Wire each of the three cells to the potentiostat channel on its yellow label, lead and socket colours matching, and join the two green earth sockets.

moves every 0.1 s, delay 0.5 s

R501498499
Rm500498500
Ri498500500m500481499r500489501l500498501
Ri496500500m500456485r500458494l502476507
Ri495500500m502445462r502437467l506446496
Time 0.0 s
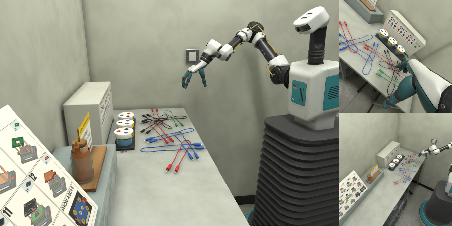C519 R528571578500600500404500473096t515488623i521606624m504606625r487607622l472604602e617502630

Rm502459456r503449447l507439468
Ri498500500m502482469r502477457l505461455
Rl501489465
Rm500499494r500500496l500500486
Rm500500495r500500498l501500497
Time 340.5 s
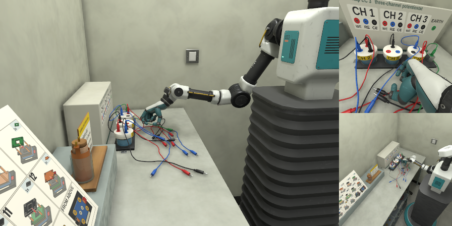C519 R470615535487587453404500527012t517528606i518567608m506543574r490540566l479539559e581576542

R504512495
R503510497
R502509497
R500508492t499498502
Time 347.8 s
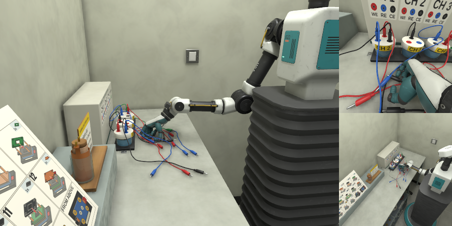C519 R470626518487587453403500526015t518523606i518564607m506543574r490540566l479539559e579579528

Rt500504500
Rt500504501
Rt500504501
Rt499504500
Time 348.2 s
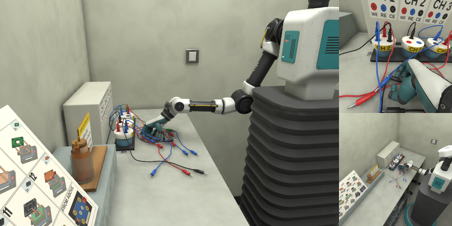C519 R470626518487587453403500526009t518528606i519560607m506543574r490540566l479539559e579579528

hold
Rt499498500
Rt500507496i502491496m500500499r500501499l500500499
Rt501516491i503483491m500500497r500500497l500500497
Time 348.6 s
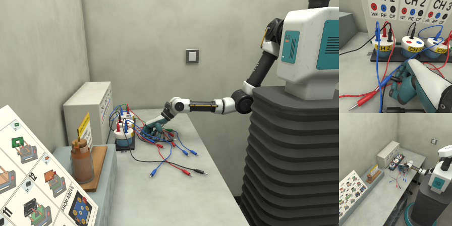C519 R470626518487587453403500526005t518532606i518562607m506544574r490540566l479539559e579579528

Rt502523486i504479487m500500497
Ri503481488m500500497r500500497l501501497
Rm500500497r500500497
Rm500500497r500500497l501501498
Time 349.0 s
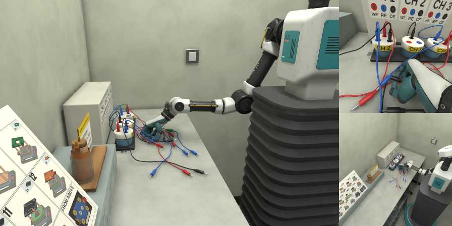C519 R470626518487587453403500526003t519534606i518562607m506544574r490540566l479539559e580579528

Rt503521486i504481488m500500497r500500497l500500498
Rt503521486i504480487m500500497l500500498
Rm500500497r500501497l500500498
R501500499
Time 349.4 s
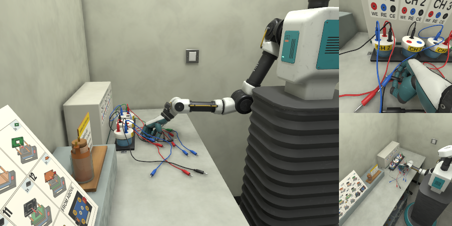C519 R470626518487587453403500526000t518537605i519557606m506544570r490540562l479540556e580579528

R499497493m500501498l500501498
R497495485
R495495476t503522485m500501498r499501499
R494496470t502518488i503482489l500501499
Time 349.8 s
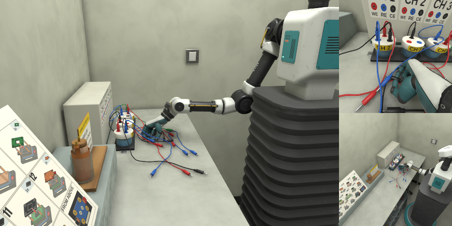C519 R470626518487587453403500526000t518538605i519558606m507544566r490540559l479540553e580579528

R493497469t502514492i503486493m500501498r500501498
R493497472t501510495i502489495r500501498l500501499
R495499478i502490495
R497498486i502489495r500501500
